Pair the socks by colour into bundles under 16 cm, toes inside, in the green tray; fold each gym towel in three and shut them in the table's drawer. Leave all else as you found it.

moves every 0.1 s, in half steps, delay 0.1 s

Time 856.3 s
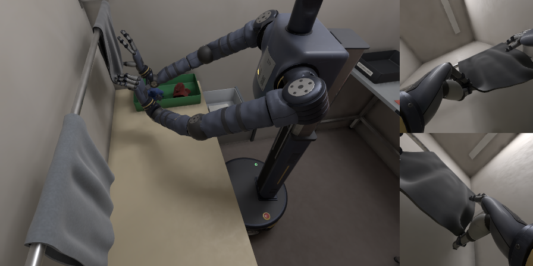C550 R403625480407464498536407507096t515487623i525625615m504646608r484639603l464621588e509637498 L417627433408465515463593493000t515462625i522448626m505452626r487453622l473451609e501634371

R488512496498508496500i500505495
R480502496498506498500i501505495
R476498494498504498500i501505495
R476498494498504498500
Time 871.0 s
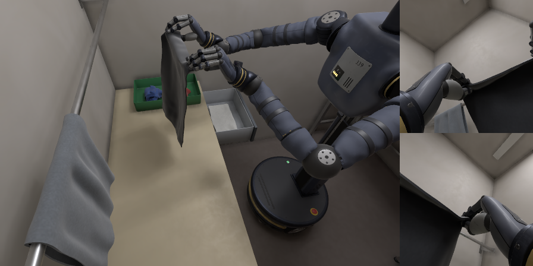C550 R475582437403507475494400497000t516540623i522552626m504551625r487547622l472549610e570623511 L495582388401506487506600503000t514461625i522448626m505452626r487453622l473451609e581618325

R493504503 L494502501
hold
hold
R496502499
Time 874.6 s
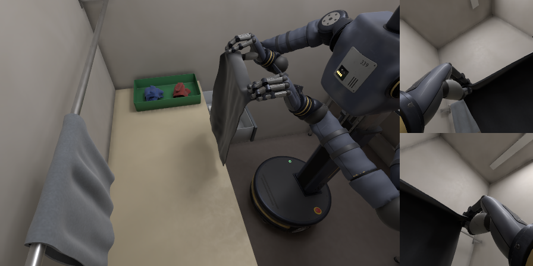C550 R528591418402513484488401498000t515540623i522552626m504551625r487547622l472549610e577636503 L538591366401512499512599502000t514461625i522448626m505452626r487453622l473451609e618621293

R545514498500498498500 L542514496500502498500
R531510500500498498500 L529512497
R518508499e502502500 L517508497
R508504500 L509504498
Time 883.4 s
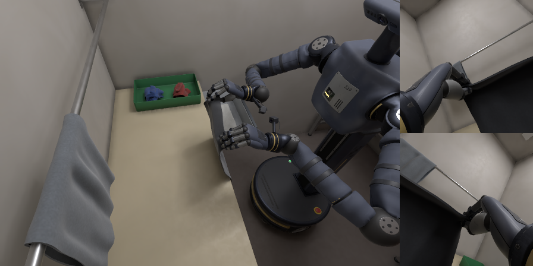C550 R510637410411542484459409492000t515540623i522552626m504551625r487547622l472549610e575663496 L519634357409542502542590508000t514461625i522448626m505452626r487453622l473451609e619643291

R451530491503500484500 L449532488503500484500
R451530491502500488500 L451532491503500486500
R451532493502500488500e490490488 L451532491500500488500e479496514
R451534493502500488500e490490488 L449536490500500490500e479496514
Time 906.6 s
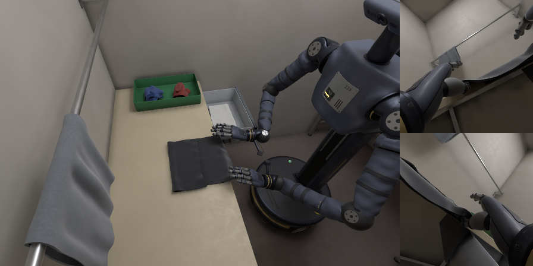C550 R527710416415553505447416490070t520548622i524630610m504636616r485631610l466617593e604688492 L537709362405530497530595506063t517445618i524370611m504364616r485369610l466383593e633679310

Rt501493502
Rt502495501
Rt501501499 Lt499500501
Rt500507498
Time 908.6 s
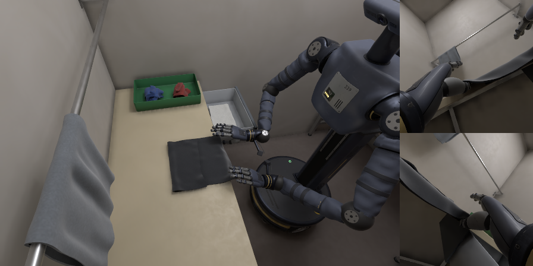C550 R527710416415553505447416490074t518544623i524630610m504636616r485631610l466616593e604688492 L537709362405530497530595506064t517445618i524370611m504364616r485369610l466383593e633679310

Rt504503499
Lt501500500
Rt504496501
Rt501490502
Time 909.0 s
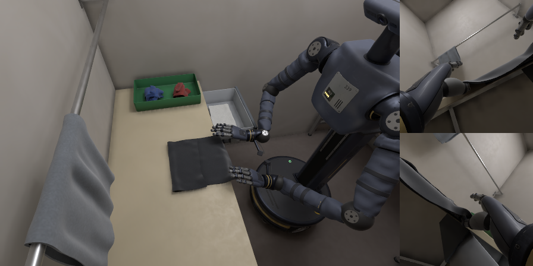C550 R527710416415553505447416490069t520549621i524630610m504636616r485631610l466617593e604688492 L537709362405530497530595506065t516447619i524370611m504364616r485369610l466383593e633679310

Rt500491502
Rt500502499 Lt500499499
Rt501509497
Rt501510497 Lt500499499
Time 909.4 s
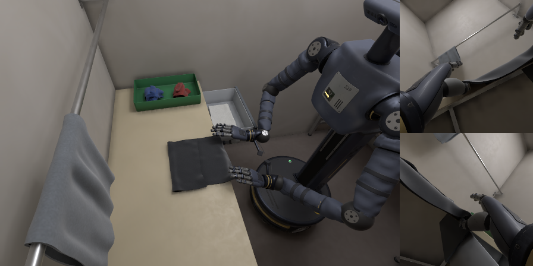C550 R527710416415553505447416490074t521544622i524630610m504636616r485631610l466616593e604688492 L537709362405530497530595506064t516446618i524370611m504364616r485369610l466383593e633679310

Lt501498499
Rt502503499 Lt501499500
Rt502497500
Rt498491502 Lt500501501
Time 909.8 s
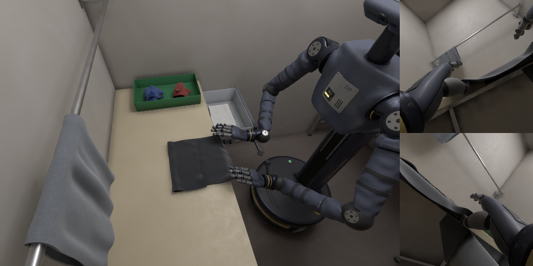C550 R527710416415553505447416490068t522550620i524630610m504636616r485631610l466617593e604688492 L537709362405530497530595506063t517444618i524370611m504364616r485369610l466383593e633679310

Rt493489503 Lt499502501
Rt494501500 Lt499502501
Rt496507498
Rt499509498
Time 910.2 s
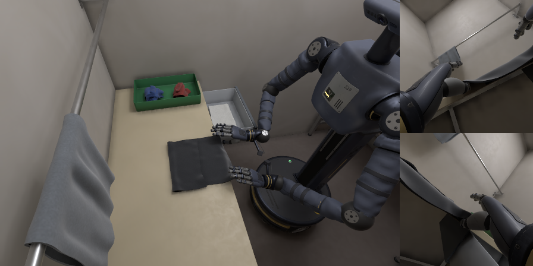C550 R527710416415553505447416490074t517544622i524630610m504636616r485631610l466616593e604688492 L537709362405530497530595506065t516446619i524370611m504364616r485369610l466383593e633679310

Lt499500500
Rt505501500
Rt507496501 Lt500499500
Rt508488503
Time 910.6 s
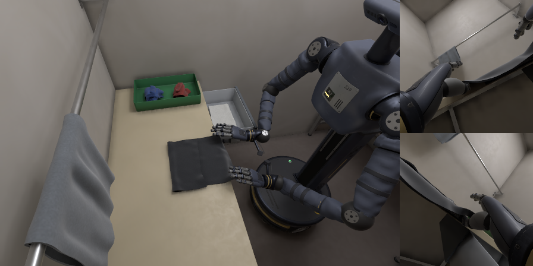C550 R527710416415553505447416490068t518550621i524630610m504636616r485631610l466617593e604688492 L537709362405530497530595506065t516447619i524370611m504364616r485369610l466383593e633679310

Rt500490503
Rt494501500
Rt493508498
Rt495508497
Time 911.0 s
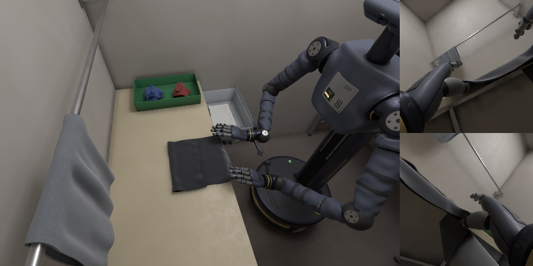C550 R527710416415553505447416490075t518543623i524630610m504636616r485631610l466616593e604688492 L537709362405530497530595506064t516446619i524370611m504364616r485369610l466383593e633679310

Rt500504499
Rt505499500
hold
Rt504496501
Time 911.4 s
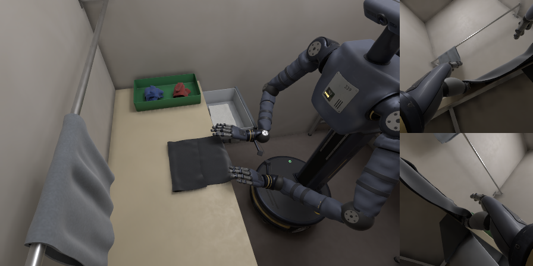C550 R527710416415553505447416490070t519548622i524630610m504636616r485631610l466617593e604688492 L537709362405530497530595506064t516446619i524370611m504364616r485369610l466383593e633679310

Rt501497501
Rt496502499
Rt494504498
Rt495504498
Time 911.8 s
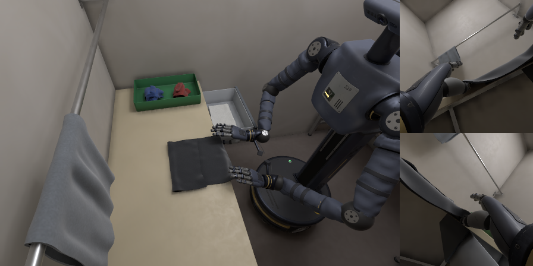C550 R527710416415553505447416490071t518547622i524630610m504636616r485631610l466616593e604688492 L537709362405530497530595506064t516446619i524370611m504364616r485369610l466383593e633679310

Rt499502499
Rt505500501
Rt506500500
Rt505499500
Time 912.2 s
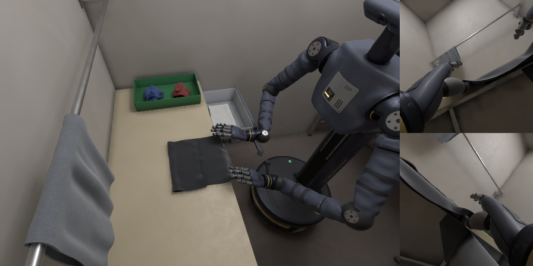C550 R527710416415553505447416490069t518549622i524630610m504636616r485631610l466617593e604688492 L537709362405530497530595506064t516446619i524370611m504364616r485369610l466383593e633679310

Rt505492502
Rt502489502
Rt499497501
Rt496506499
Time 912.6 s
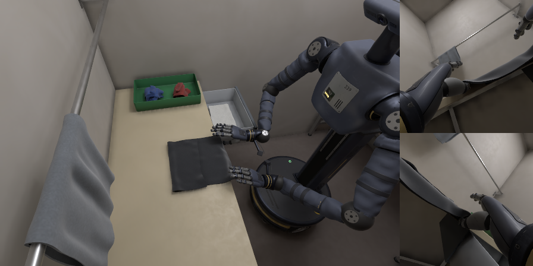C550 R527710416415553505447416490077t523541623i524630610m504636616r485631610l466616593e604688492 L537709362405530497530595506064t516446619i524370611m504364616r485369610l466383593e633679310

R502500500t494510497
R504500501t496506498
R506500501t502500500
R508498501t504499500
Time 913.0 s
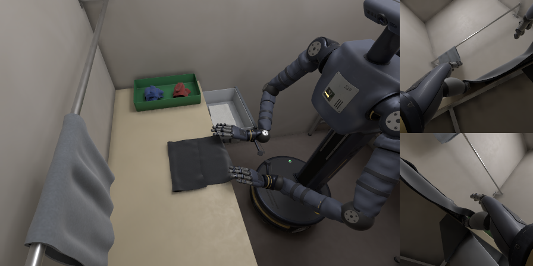C550 R527710416415553505447416490068t517550621i524630610m504636616r485631610l466616593e604688492 L537709362405530497530595506064t516446619i524370611m504364616r485369610l466383593e633679310

R512498502t503499500
R512496502t501501499
R510494502t500503499
R508492501
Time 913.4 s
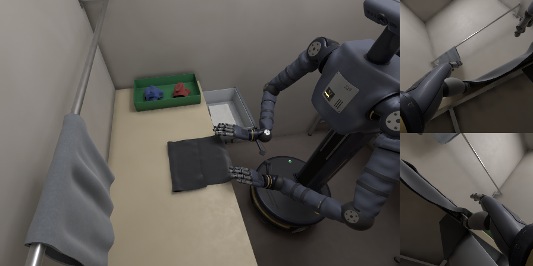C550 R530709416415553505447416490068t521550621i524630610m504636616r485631610l466616593e605689493 L537709362405530497530595506064t516446619i524370611m504364616r485369610l466383593e633679310

R504488501
R500486500
R496490499t498500500
R490494498t496500500
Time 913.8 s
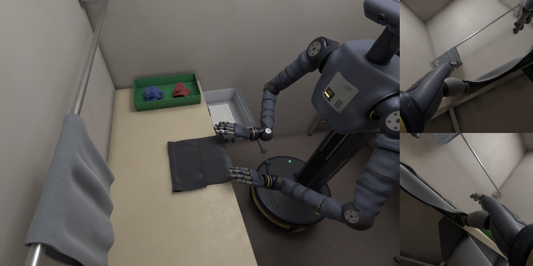C550 R530707416415553505447416490066t521552620i524630610m504636616r485631610l466616593e606688494 L537709362405530497530595506064t516446619i524370611m504364616r485369610l466383593e633679310

R488496498t496501499
R490498498t497501499
R494500499t499501499
R496500499t500502499
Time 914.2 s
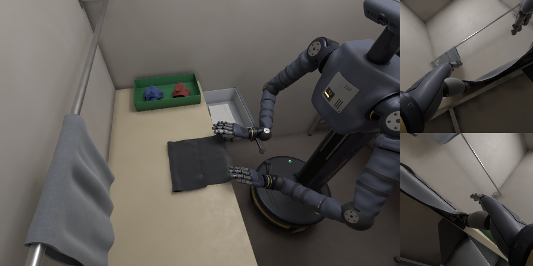C550 R528706416415553505447416490065t516553619i524630610m504636616r485631610l466616593e604688493 L537709362405530497530595506064t516446619i524370611m504364616r485369610l466383593e633679310

hold
Rt500502499
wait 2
Lm500501501r500501501
Li498511507m500514507r502514508l503505505
Li498513509m500515508l502504504
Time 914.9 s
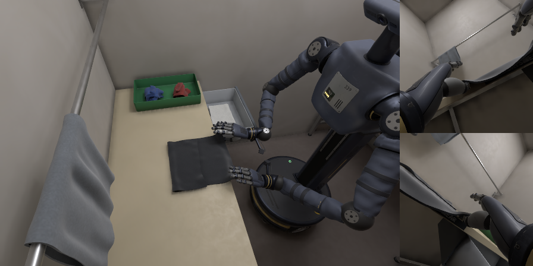C550 R527706416415553505447416490063t516555618i524630610m504636616r485631610l466616593e604688493 L537709362405530497530595506064t516446619i524370611m504364616r485369610l466383593e633679310

Li499514508m499515507r500514507l500511508
Li501515507m499516506r498515506l498511508
Li501515506m499516505r499515505l499512507
Rt500499500 Li500515505m500516504r500515504l500512506
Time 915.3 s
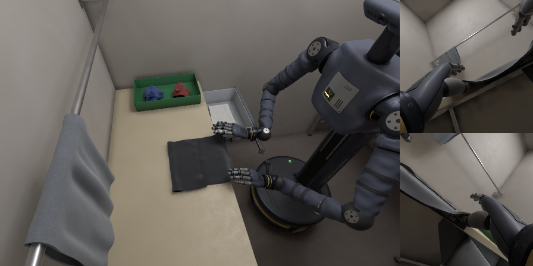C550 R528706416415553505447416490063t516555618i524630610m504636616r485631610l466616593e604688493 L537709362405530497530595506045t516446619i523388622m503384626r485388620l467396602e633679310

Lt500499499i499515504m500516502r501516503l501513505
Lt504498498i499516503m500516502r501516502l502513504
Lt506498497i499516502m500516500r501516501l503512503
Lm500516499r501515500l503510502
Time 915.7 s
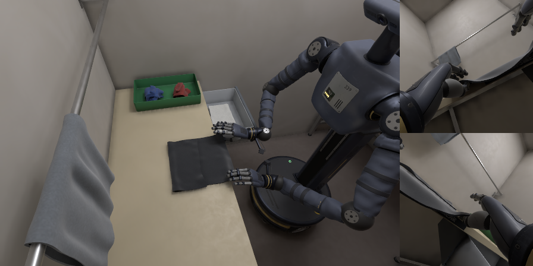C550 R528706416415553505447416490063t516555618i524630610m504636616r485631610l466616593e604688493 L537709362405530497530595506022t517444618i522409628m503406630r486409625l467412609e633679310

Li500508500m501516498r501514499l502507501
Lt501500500m501514497r501510498
Rt500500501i499494504m500493504r501494504l501498502 Li500504499m500510497r501507498l501503500
Ri498495504m500485508r502486508l504495505 Li500504499m500506497r500504498
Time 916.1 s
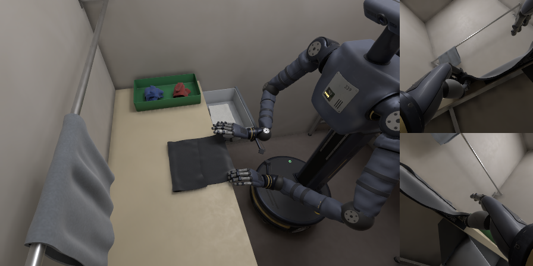C550 R528706416415553505447416490064t516554618i524630610m504636616r485631610l466616593e604688493 L537709362405530497530595506004t522443616i522422629m504426628r487428624l470422611e633679310

Rt500499501i498486508m500485507r501486508l502494505 Li500504499l501502499
Rt498498501i500486507m499485506r499485507l499489508 Li499505499l501502499
Ri501486507m499484505r498485506l498489507 Li499505499l501502499
Rt499500500i501485505m499484504r499485505l499488507 Li500505499l501504499
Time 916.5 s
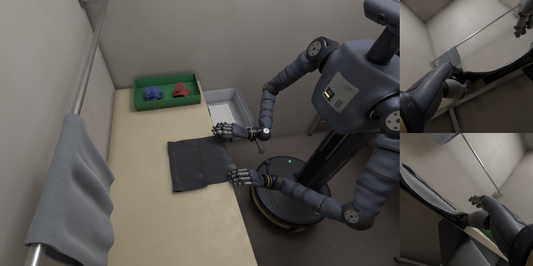C550 R528706416415553505447416490049t516553619i522616619m504618624r486615619l468609599e604688493 L537709362405530497530595506000t522443616i521427627m504431626r487432622l471426610e633679310

Rt502501499i500485505m500484503r500484504l500487506 Li500504499l501504499
Rt506503498i499485504m500484502r501484502l501487505
Rt507504497i499485502m501484501r501484501l503487504 Li500504499
Ri499485502m501484500r502484500l504488503
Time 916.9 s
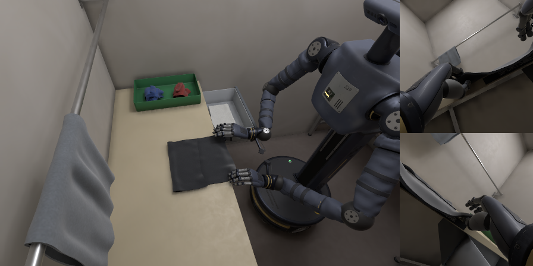C550 R528706416415553505447416490028t518554619i523597626m503597629r485594625l466591608e604688493 L537709362405530497530595506000t522444616i521429627m504431626r487432622l472430609e633679310

Ri499485500m501484498r502485499l503491501
Ri499485499m500485497r501488498
Ri499486499m500486497r500492498l501496500
Rt494485507i500493499m500493498r500491498l502504499 Lt494515507i500508499m500503500r500503500l500502500
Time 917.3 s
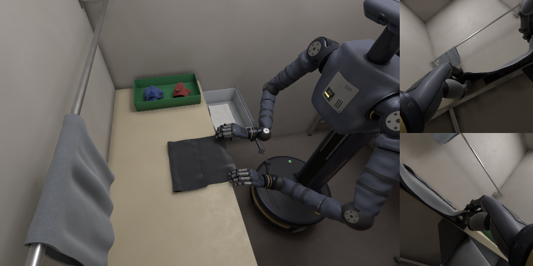C550 R528706416415553505447416490004t522557616i521577626m504576627r487574624l470578611e604688493 L537709362405530497530595506000t523443616i521429627m504431626r487432622l472430609e633679310

Rt493483508i500492499m500493499r500491498l502501499 L500498500t492520508i500510499m500506500r500506500l500505500
R500498500t494487506i500492500m500494500r500492499 L500494500500498498500t493518506i500510499
R500494500t497497502i500494500r500494499l501498499 L500490500501498494500t497509502i500508499m500506499r500506500l500505500
R500492500t499503501i500494500m500494500r500495500l500497499 L502486500502500490500i500507500m500506500r500506500l500505500
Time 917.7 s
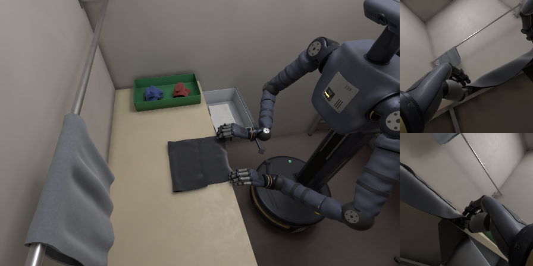C550 R528706416415553505447416490008t516542624i521566626m504565626r487563622l472579610e604688493 L537709362405531497531595506010t516461624i521437626m504436626r487437622l472434609e633679309

R500492500t500505500i500493500m500494500r500495500l500496500 L502482500502500490500i499507500m500505500r500506500l500505500
R500492500i500494500m500494500r500495500l500495500 L500482500502500490500t500501500i499507499m500505500r500506500l500505500
R500494500t500504499i500493499m500494499r500495500l500494500 L500486500501500492500i500508499m500506500r500506500l500505500
R500496500i500491499m500493499r500495500l500495500 L502490500501500496500i500506499m500506500r500506500l500505500
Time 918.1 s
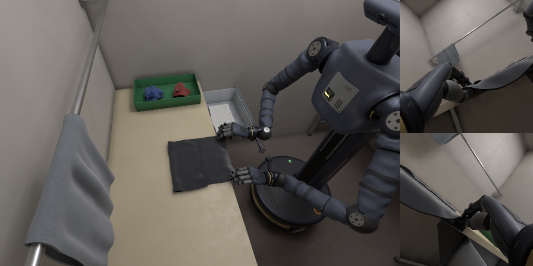C550 R528705416415553505447416489001t515543625i521559626m504559626r487557622l472574609e604688493 L537705362408538497538592507006t515465624i521446626m504442626r487444622l472440609e635677306

Rm500493499r500495500l500495500 L502494500i500506499m500506500r501506499l500505500
R500498500i499495499m500493499r500495500l501495500 L500498500m500506500r501505499l501505500
Rm500493499r500495500l501495500 Lt500495499m500502499l501506500
Rt500510497i499493498m501496498l501493500 Lt502480494i499510496m501504497
